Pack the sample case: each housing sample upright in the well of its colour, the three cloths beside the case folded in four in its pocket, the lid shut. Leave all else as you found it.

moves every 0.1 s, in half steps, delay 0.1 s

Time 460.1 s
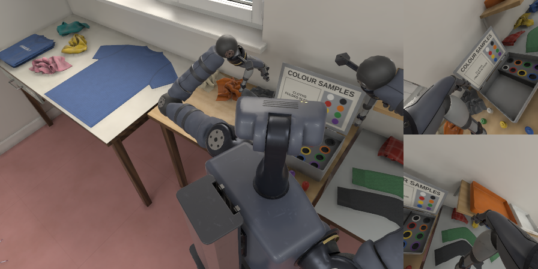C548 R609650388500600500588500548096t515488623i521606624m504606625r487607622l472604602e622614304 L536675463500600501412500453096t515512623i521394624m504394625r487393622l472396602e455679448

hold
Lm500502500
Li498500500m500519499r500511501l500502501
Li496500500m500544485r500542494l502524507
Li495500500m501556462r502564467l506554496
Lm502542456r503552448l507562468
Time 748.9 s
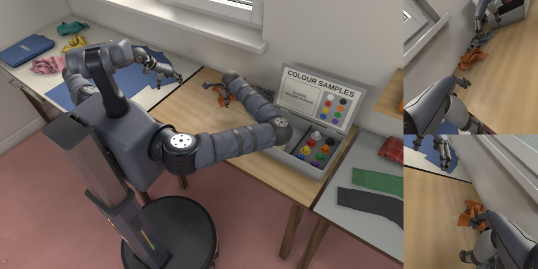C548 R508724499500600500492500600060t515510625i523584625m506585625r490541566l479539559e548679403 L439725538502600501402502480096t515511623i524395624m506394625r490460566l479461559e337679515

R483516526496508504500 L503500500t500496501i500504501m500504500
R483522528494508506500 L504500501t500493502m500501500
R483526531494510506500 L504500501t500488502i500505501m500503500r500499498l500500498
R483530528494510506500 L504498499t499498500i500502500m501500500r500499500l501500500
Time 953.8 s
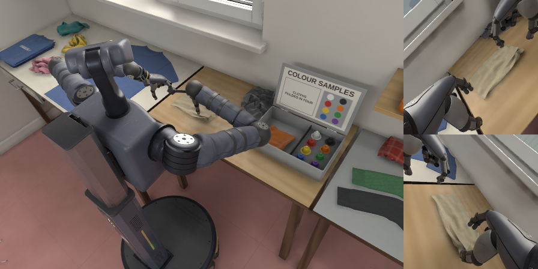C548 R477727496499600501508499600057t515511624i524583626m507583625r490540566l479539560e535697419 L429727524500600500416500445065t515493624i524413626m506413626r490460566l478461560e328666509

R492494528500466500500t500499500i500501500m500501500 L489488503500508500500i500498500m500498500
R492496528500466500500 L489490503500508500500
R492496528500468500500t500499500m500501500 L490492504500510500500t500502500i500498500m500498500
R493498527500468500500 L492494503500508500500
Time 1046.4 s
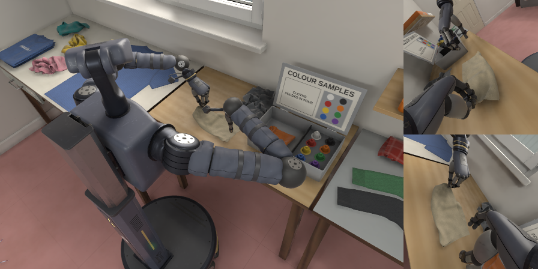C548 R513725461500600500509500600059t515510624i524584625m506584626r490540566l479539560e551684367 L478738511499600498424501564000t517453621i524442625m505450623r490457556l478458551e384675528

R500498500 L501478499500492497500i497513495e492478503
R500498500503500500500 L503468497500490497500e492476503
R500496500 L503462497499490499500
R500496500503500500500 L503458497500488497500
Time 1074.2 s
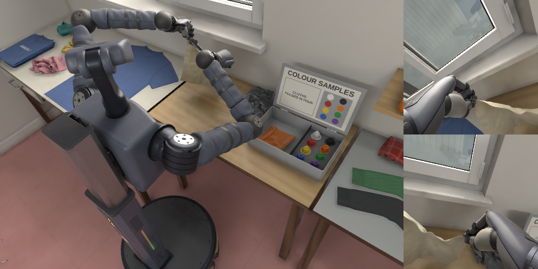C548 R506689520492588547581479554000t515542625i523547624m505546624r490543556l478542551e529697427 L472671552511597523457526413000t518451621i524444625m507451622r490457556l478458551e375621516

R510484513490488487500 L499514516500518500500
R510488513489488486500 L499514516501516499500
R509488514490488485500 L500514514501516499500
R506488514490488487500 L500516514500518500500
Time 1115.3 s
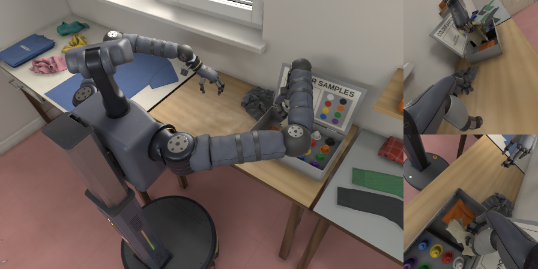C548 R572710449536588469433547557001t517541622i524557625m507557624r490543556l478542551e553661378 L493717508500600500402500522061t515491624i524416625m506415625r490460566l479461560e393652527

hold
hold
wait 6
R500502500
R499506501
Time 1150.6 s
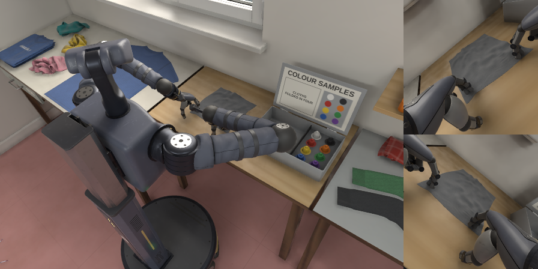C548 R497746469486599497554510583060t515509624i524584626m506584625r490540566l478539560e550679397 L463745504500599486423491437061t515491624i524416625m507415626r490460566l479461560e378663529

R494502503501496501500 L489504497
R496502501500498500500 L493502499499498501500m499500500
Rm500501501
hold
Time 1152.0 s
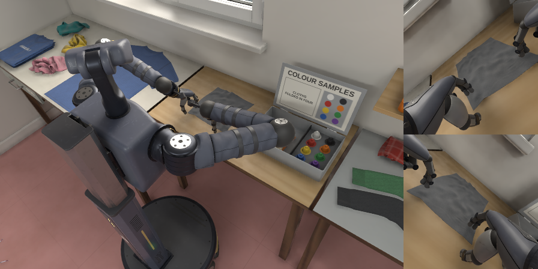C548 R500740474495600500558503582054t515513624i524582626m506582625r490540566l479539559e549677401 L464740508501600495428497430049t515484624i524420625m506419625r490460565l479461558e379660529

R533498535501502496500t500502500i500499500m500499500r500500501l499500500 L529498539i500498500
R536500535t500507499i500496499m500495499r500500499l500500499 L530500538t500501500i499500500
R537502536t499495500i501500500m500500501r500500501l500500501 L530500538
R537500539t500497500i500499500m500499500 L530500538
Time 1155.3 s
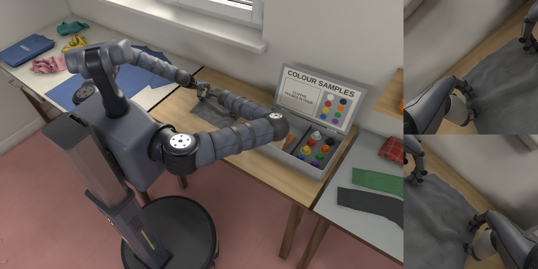C548 R520747496499600501559499580027t515528624i524570625m506569625r490540564l479539558e547678408 L482747531502600499430501429028t515473624i523430625m506431625r490460563l479461558e392664529

Rt500492501m500503501 Lt500507501i500499500m501496501r500500502
Lr500500502
Rt500504500i500499500m500499500 Lt501496500i500501500m500501500
Rt501513498i500496500m500495499r500501498l500500498 Lt501489498i500504499m499504499r499500499l500500499
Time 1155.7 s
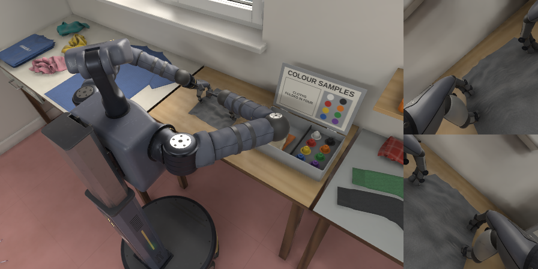C548 R520747496499600501559499580039t515519625i523573625m506572626r490540566l479539560e547678408 L482747531502600499430501429037t514480625i524427625m507428625r491460565l479461560e392664529

Rt501520496i499492499m500492498r500500497 Lt502481496i499507499m499508498r500500497l500500497
Rt501520495i499491498m500491497l501500497 Lt502481495i499508499m500508498l501500497
Rt501515496i499492498m500492498r500500497l501501497 Lt502482494i499509498m500509497r500500497
Rt500504499i500496499m500496499r500500497 Lt500491498m500506499r500500497l501499498
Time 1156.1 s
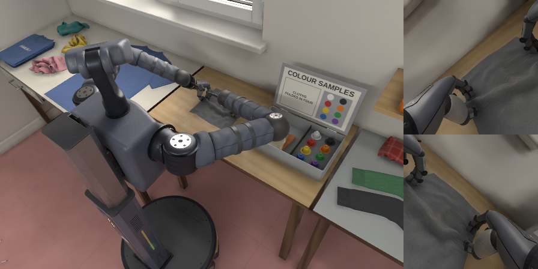C548 R521747496499600501559500580014t516536622i523566624m506565624r491540563l479539558e547678408 L482747531502600499430501429015t516464621i523434624m506434623r490460563l479461557e392664529

Rt500499501l500500498 Lt500497500i500504500l500500498
Rt499495502i501501501m500501501r500500497l500500498 Lt499503502i500500501m500500501r500500497l500500498
Rt499497502i500500501m500500501l500500498 Lt499503502i500500501m500500501r500500497l500500498
Rt499497502i500500501r499500497l500501498 Lt499504502m500500501l500499498
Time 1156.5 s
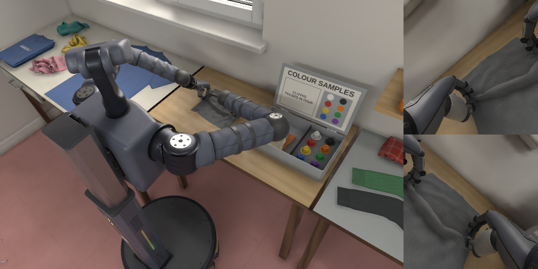C548 R521747496499600501559500580006t516540621i523562624m506561623r491540560l479540555e547678408 L482747531502600499430501429002t517456620i523439624m506440623r490460560l479461555e392664529

Rt500503500i500497500m500497500r499501498l500501498 Lr500499498l500499498
Ri500497499 Lt500503502m500500501l500499498
Rt500501500i500498500r500501499l500501498 Lt500504502i501499501m500499501r499498500l500499499
Rt500498501m500500501r500502499l500501499 Li501498501l500500501
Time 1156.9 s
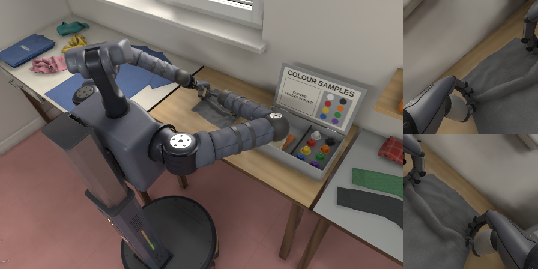C548 R520747496499600501559499580004t516541622i523560624m506559623r490541557l478541552e547678408 L482747530502600499430501429005t516460622i523439624m506440623r491460557l479459552e392664529

Rt500496501i500501501r500501500l501500500 Lt500504501m500499501r500499502l500500502
Rt499495502r500501502l501499502 Lr500500503l501501503
Rr500499503l501499503 Lr500501503l501501503
Rt499496502m500501501r500499504l500499503 Lt499503501r500501503
Ri501501500r500499503l500499503 Lm500499501r500501503l500501502
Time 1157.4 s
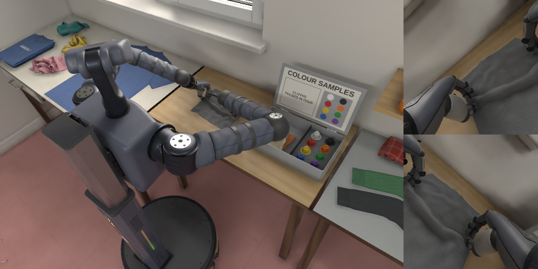C548 R521747496499600501559499580006t516539623i523560625m506559624r490542559l479541553e547678408 L482747530502600499430501429009t516463623i524438625m506440624r490459560l479460555e392664529

R501500499r500500503l500499503 Ll500500502
R500496497501500499500i501500500r500500502 Lt500503501r500500502
R499492499503500497500t500497501r500500502
R500488500t500495500i500501500m500502500r500500502l500500502 Ll500500501
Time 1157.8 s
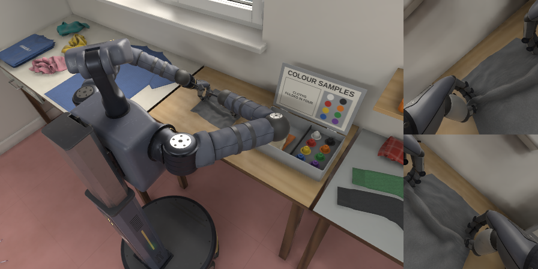C548 R521746496499600502559499580008t515537624i524561625m506560625r490541562l478539557e547678407 L482747531502600499430501429009t515463623i524438625m506440624r490460563l479460557e392664529

R499484501t500491500i500506500m500507500r500500502
R499486499t500491500i500507500m500508500r500500502 Lr500500501
R497490497t500492500i500506500m500507500l501500501
R497494500t500494500i500505500m500505500r500499501
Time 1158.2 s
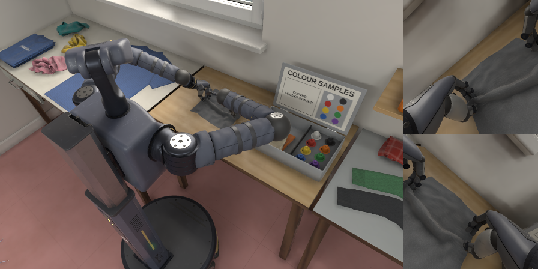C548 R520743496500600503559498580021t515529624i524565625m506566625r490541565l478539558e547677407 L482747531502600499430501429010t515464623i524438625m506440624r490459564l478460558e392664529

R497496500t500493500i500507500m500506500
R496498499
R497500497t500494500i500506500m500506500
R499504499
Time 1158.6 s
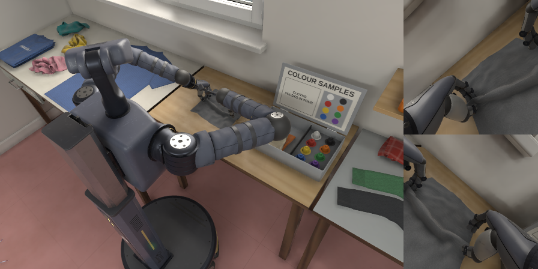C548 R520742495500600503559498580036t515521624i524573625m506573625r490540566l479539559e547676407 L482747531502600499430501429010t515464624i524438625m506440625r490459565l478460558e392664529

hold
hold
hold
R497508500
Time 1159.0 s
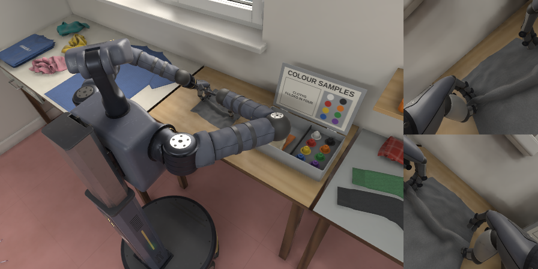C548 R519743495500600503559498580043t515518624i524576625m506576625r490540566l479539559e547677407 L482747531502600499430501429010t515464624i524438625m506440625r490459565l478460558e392664529

R497516500
R499518499
R500514500
R500508500
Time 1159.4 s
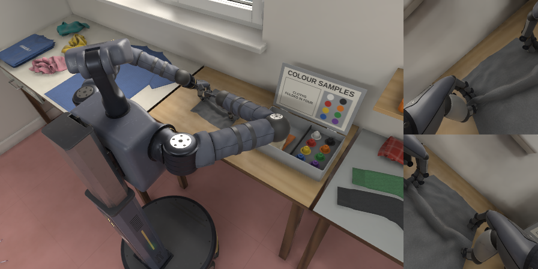C548 R519746495500600503559498580044t515518624i524576625m506576625r490540566l479539559e547679407 L482747531502600499430501429010t515464624i524438625m506440625r490459565l478460558e392664529

R500506500
hold
R500504500
hold
Rt500503500m500499500
Rt501510499i499496500m500495499r500500498l500500499
Rt502517497i499493499m500492498r500500497l500500497
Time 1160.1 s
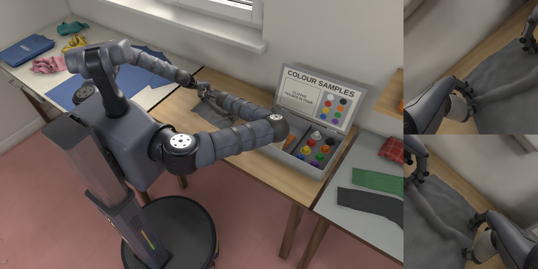C548 R519747495500600503559498580043t515518624i524576625m506576625r490540566l479539559e547679407 L482747531502600499430501429010t515464624i524438625m506440625r490459565l478460558e392664529

Rt502518497i499492499m500492498
Rt501515497i499492499m500493499r500500497l501500497
Rt499488503i501503502m500504502r500500502l500500502
Rt498486503i501503501m500504502r500500502l500499502
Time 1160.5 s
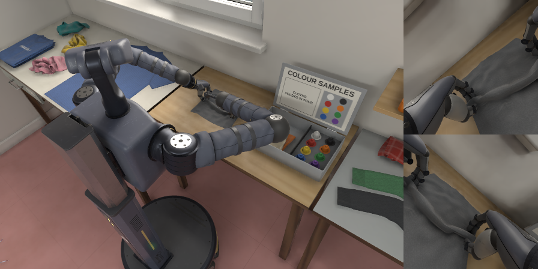C548 R519747495500600502559498580017t517536621i523568624m506567623r490540563l479539556e547679407 L482747531502600499430501429010t515464624i524438625m506440625r490459565l478460558e392664529

Ri501504501
Rt499492501r500500502l500500502
Rt500501500i500499500m500499500
Rt501507499i500497499m500497499r500501500l500501500
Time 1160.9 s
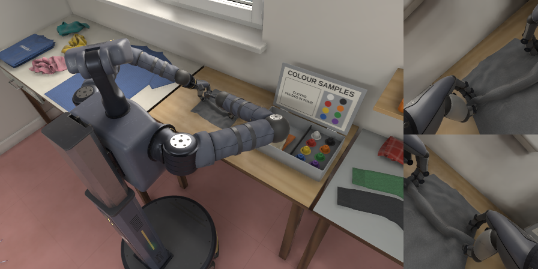C548 R519747495500600503559498580032t515524624i524571625m506571625r490540565l479539559e547679407 L482747531502600499430501429010t515464624i524438625m506440625r490459565l478460558e392664529

Rt501513498i499494499m500495499r500500497l501500497
Rt501516497i499493499m500494498l501500497
Rt501516496i499492499m500493498r500500497l501501497
Rt501510497m500494498r500500497l501500498
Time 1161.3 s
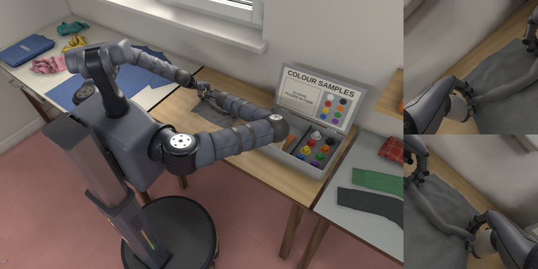C548 R519747495500600503559498580012t516538622i523565624m506566624r491540563l479539557e547679407 L482747531502600499430501429010t515464624i524438625m506440625r490459565l478460558e392664529

Ri500496499m500495499l500500498
Rt500499501i500499500m500498501r500500497l500500498
Ri500499500l500500498
Rt499497502i500500501r500500497l500501498
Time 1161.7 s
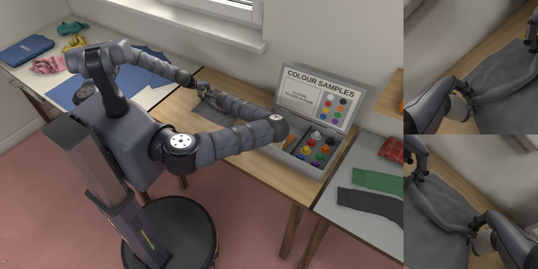C548 R519747495500600503559498580002t517544620i523561624m506561623r491540560l479540554e547679407 L482747531502600499430501429010t515464624i524438625m506440625r490459565l478460558e392664529

Rt499496502m500501501r499501498l500501498
Rt499495502
Ri501501501r499502500l500501500
Rt500496502r500501502l500500502
Rt500497501r500500503l500499503
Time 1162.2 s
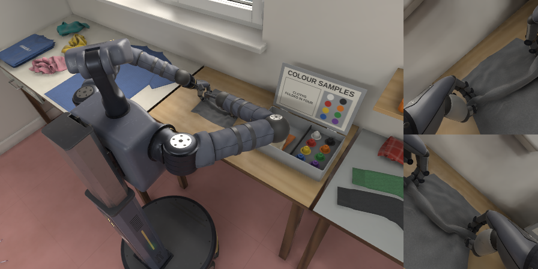C548 R519747495500600503559498580007t515539623i523561625m506561624r490541558l478541552e547679407 L482747531502600499430501429010t515464624i524438625m506440625r490459565l478460558e392664529

Rr500500503
Rm500500501r500500503l501499503
R500500500499500501500t500498501r500500503
R501498501497500503500l501500502
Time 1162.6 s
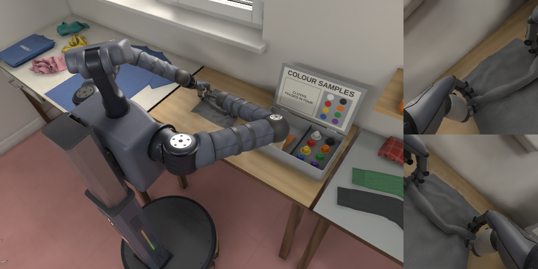C548 R519747495500600503559498580009t515538623i524561625m506561625r490541562l479540556e547679407 L482747531502600499430501429010t515464624i524438625m506440625r490459565l478460558e392664529

R501496501t500498501
R501494501r500500501l500500501
R503494503
R506496508t500494500i500503500m500503500r500500502l500500502e499490507
